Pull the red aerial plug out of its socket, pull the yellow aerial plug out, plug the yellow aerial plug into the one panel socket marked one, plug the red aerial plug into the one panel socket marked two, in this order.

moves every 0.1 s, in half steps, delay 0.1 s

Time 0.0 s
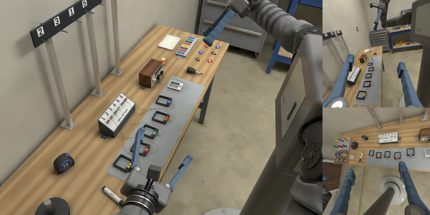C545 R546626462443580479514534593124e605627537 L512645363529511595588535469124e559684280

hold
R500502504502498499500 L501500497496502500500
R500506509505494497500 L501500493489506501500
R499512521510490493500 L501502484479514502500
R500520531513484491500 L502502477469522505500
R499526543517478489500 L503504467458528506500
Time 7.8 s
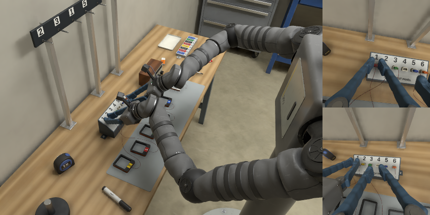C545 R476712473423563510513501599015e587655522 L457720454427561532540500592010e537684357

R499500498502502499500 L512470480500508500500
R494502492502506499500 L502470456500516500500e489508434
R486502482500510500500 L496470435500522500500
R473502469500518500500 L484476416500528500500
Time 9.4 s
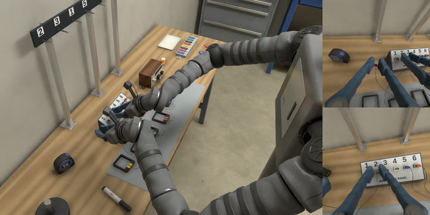C545 R461720461429563531540500592015e568665497 L453712430439561550564500577010e530680322

R495510503
R496506502
R498504501
hold
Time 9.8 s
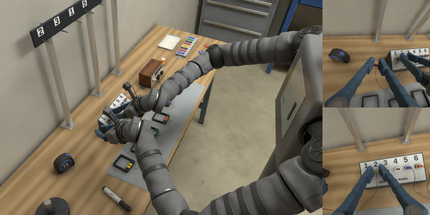C545 R460722462429563531540500592015e567666497 L453712430439561550564500577010e530680322

R500500500500500500485
R500500500
hold
hold
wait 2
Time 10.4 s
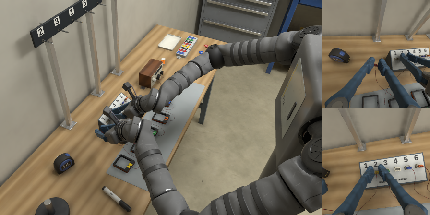C545 R460722462429563531540500592011e567666497 L453712430439561550564500577010e530680322

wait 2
R504496498
R505492497
R509484495
R512478494
R512474487
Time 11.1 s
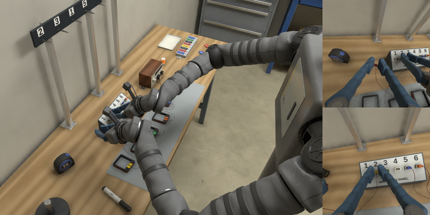C545 R460721462429563531540500592010e568666497 L453712430439561550564500577010e530680322

R508476480
R495484469
R488490459
R483500462
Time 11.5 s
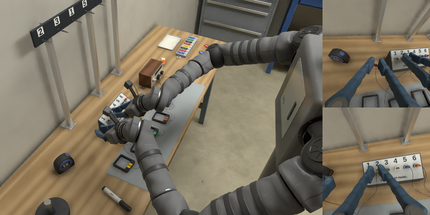C545 R461717458429563530540501592010e566665495 L453712430439561550564500577010e530680322

R483508475
R485512488
R489514497
R493512499
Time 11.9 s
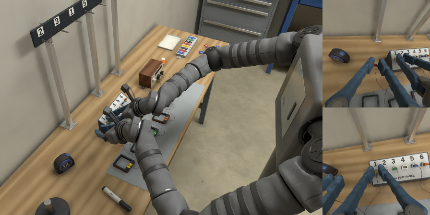C545 R459718454429563531540500592010e564666492 L453712430439561550564500577010e530680322

R496510502
hold
hold
hold
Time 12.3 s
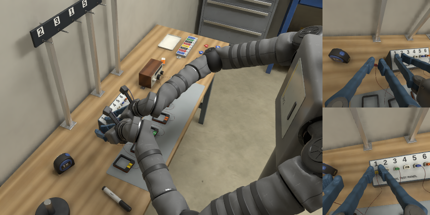C545 R458720454429563531540500592010e564666491 L453712430439561550564500577010e530680322

R498502501
R496504502
R495506503
R495506503
R495508503
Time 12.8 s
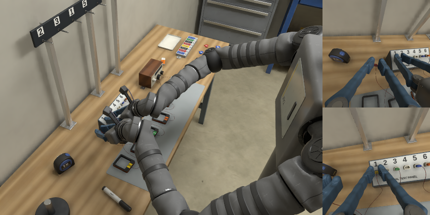C545 R457720454429563531540500592010e564666491 L453712430439561550564500577010e530680322

R495508503
hold
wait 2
R495508503
R493512504
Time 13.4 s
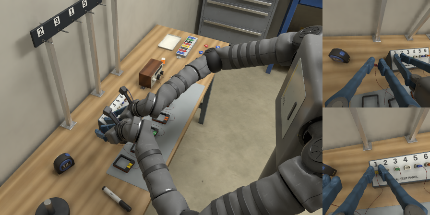C545 R457721454429563531540500592010e564666491 L453712430439561550564500577010e530680322

R493514504
R491514505
hold
R493512504
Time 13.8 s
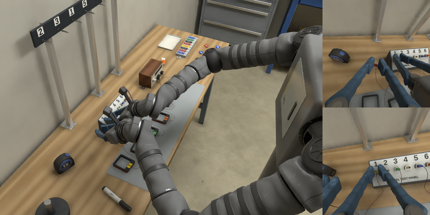C545 R457722454429563531540500592010e564666490 L453712430439561550564500577010e530680322

hold
hold
R498504501
R500500500500500500510
R500500500500500500505
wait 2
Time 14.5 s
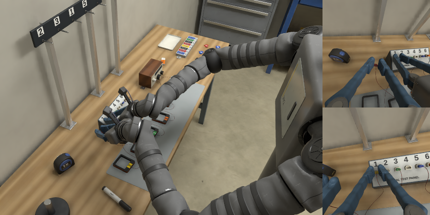C545 R457722455429563531540500592010e564667490 L453712430439561550564500577010e530680322

hold
hold
hold
R502496499
R505490497
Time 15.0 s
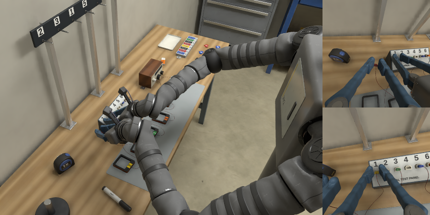C545 R457722455429563531540500592015e564667490 L453712430439561550564500577010e530680322

R510482497
R514474497 L498500501
R521462503500496500500 L500498509500498500500
R531448513500492500500 L504498521500494500500
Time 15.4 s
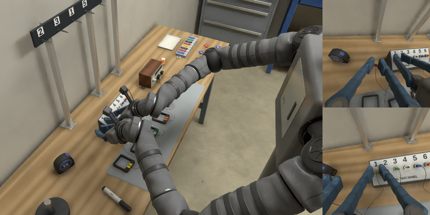C545 R458720454429563530540500592015e564666491 L453712430439561550564500577010e530680322

R552436536500484500500 L509494540500490500500
R568430559500478500540e564452613 L517494559500484500500e515522573
R584432581502474499500 L521494577500480500500e521524599
R590438593500472500500 L527496592500474500500
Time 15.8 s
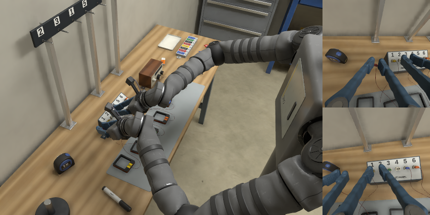C545 R466709460426563524532500595015e573660508 L455712436437561547560500580010e531682332

R594446600499472498500 L528500598501472502500
R591452604499472498500 L531506601501472502500
R585460596500474500500 L528516591499474503500
R575468585500478500500 L526526577498478501500
